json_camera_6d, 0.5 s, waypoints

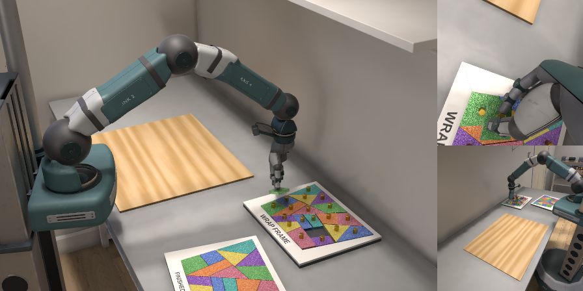R 171 117 1736, 3 98 -18, -3 18 98, 4, tips 21 22 125, 21 43 117, 5 40 64. Base. Camera 985, -4 -89 -46
{"arm": {"position": [0.171, 0.117, 1.736], "rotation": [-0.999, 0.026, -0.035, -0.029, 0.178, 0.984], "gripper": 0.004, "thumb": [0.021, 0.022, 0.125], "index": [0.021, 0.043, 0.117], "middle": [0.005, 0.040, 0.064]}, "base": [0.000, 0.000, 0.000]}

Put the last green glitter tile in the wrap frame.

{"arm": {"position": [0.216, 0.153, 1.663], "rotation": [-0.756, 0.148, -0.637, -0.607, 0.203, 0.768], "gripper": 0.000, "thumb": [0.021, 0.027, 0.125], "index": [0.021, 0.040, 0.116], "middle": [0.005, 0.040, 0.064]}, "base": [0.000, 0.000, 0.000]}
